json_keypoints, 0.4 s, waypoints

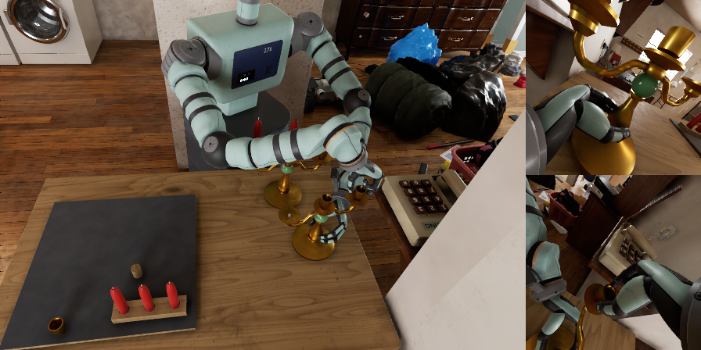R 614 -51 189, 2 1 -100, 62 79 2, 20, tips 14 16 105, 13 60 106, 5 38 58. L 585 -137 51, -14 -95 -26, -99 15 1, 32, tips 13 -15 105, 18 -59 105, 4 -60 105. Base. Camera 884 -623 790, -53 47 -71, 61 79 7
{"right": {"points": [611.9, -51.8, 308.9, 601.6, -66.5, 188.6, 626.3, -34.9, 189.3], "thumb": [14.4, 16.1, 105.1], "index": [12.5, 59.5, 106.1], "middle": [5.4, 38.1, 58.0]}, "left": {"points": [602.0, -22.8, 82.4, 559.3, -133.6, 51.1, 610.4, -141.1, 50.8], "thumb": [13.0, -15.0, 104.6], "index": [18.0, -58.7, 105.3], "middle": [3.9, -59.8, 105.3]}, "base": [0.0, 0.0, 0.000]}

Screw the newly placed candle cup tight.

{"right": {"points": [612.1, -51.8, 308.7, 605.2, -62.2, 188.5, 623.0, -39.5, 189.0], "thumb": [-4.0, 25.0, 104.3], "index": [28.8, 51.7, 105.2], "middle": [5.4, 38.1, 57.2]}, "left": {"points": [602.1, -23.2, 82.5, 566.7, -134.9, 51.0, 603.0, -140.3, 50.8], "thumb": [13.7, -35.9, 99.6], "index": [17.3, -47.0, 102.3], "middle": [4.4, -52.3, 103.0]}}
